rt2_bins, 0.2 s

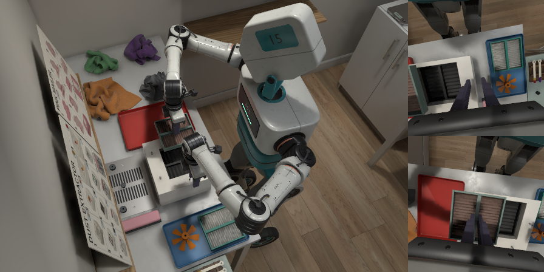R 403 -104 180, 0 1 -100, -9 100 1, 9. L 384 132 172, -1 1 -100, -9 100 1, 32. Base. Camera 541 709 1386, -17 -52 -84, -96 26 3

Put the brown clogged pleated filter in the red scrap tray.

0 127 92 127 128 129 126 255 133 92 128 128 128 128 192 128 128 128
